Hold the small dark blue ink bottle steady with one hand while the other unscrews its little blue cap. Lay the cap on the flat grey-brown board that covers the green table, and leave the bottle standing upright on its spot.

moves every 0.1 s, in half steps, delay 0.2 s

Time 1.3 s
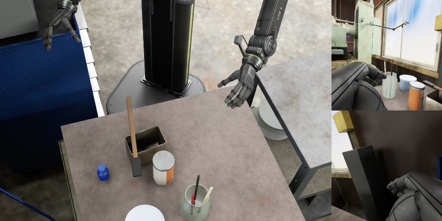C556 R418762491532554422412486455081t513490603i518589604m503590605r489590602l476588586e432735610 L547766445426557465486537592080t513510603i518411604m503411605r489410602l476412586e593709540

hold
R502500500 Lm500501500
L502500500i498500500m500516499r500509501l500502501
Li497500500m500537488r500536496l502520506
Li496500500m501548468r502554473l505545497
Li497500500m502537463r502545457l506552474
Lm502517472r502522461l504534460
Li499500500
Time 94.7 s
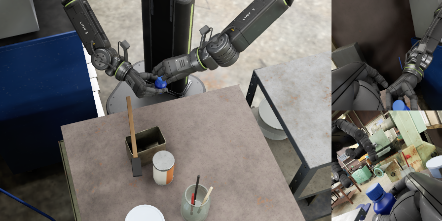C556 R500761448595529510511498401012t516521604i515553605m505539551r492536547l481535542e426710521 L502741446464587533589522540032t513492605i513430605m505463563r492466555l482467550e586674482

L516500497531476525500
L518500497529476525500
L518500497529476523500
L518500497529476523500
L518502497531476525500
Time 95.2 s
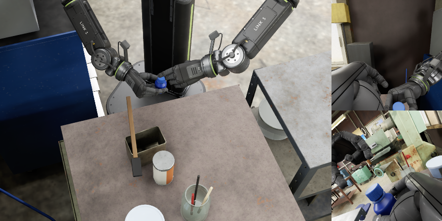C556 R500761448595529510511498401012t515521604i515552605m505539551r492536547l481535542e426710521 L504741445443570543576525560032t513492605i513430605m505463563r492466555l482467550e588676484

L516504499531476525500
L516504499531476525500
L516504499529478523500
L518504499529478523500
L516504501529476523500
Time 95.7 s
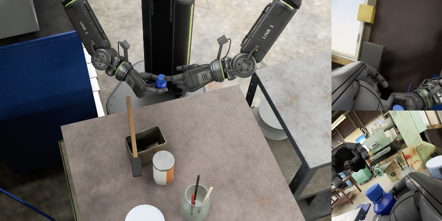C556 R500761448595529510511498401012t515521604i515552605m505539551r492536547l481535542e426710520 L507741444424548545560522577032t513492605i513430605m505463563r492466555l482467550e589679486

L516504501531476525500
L516506501531476525500
L514508500529478523500
L512508502527478521500
L512508502525480519500
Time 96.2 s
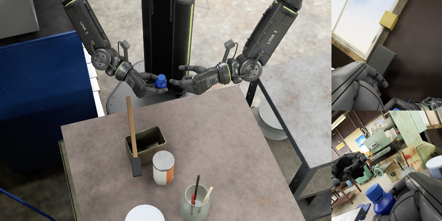C556 R500761448595529510511498401012t515521604i515552605m505539551r492536547l481535542e426710520 L511741443411523539542512590032t513492605i513430605m505463563r492466555l482467550e589682487

L510508502521482517500
L506508502517486515500
L502506504512492508500
L500502504506496504500
Le494498492
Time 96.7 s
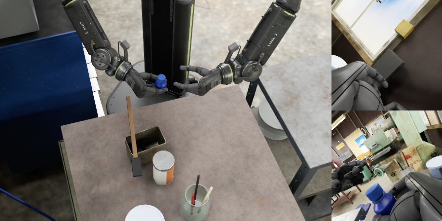C556 R500761448595529510511498401012t515521604i515552605m505539551r492536547l481535542e426710520 L512742442405506530530501595032t513492605i513430605m505463563r492466555l482467550e589685489

L500500502
hold
hold
hold
Lt504498500i500496500
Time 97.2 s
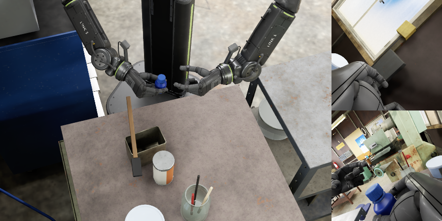C556 R500761448595529510511498401012t515521604i515552605m505539551r492536547l481535542e427710521 L512743442404504528528499596032t513492605i513430605m505463563r492466555l482467550e588684488

Lt526484499i501487499m500500512r500501506
Lt543464488i504468491m498476538r498493528l500501511
Lt542446473i507459482m498431537r495459545l494482534
Lt517439462i507468482m499414513r492422528l484445531
Lt492450466i506483487m501433490r494422503l485434512
Lt485471480m501470484r499451485l488447489
